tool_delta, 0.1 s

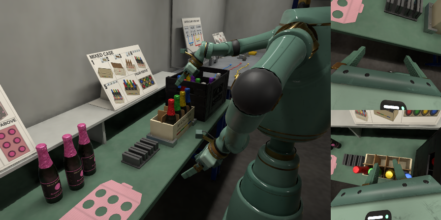R 70 334 1089, -60 79 11, 18 1 98, 38. L 104 526 661, -56 77 32, 49 -1 87, 110. Base. Camera 610, 0 41 91, 100 -1 0

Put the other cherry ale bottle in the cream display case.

R494556496492497510500
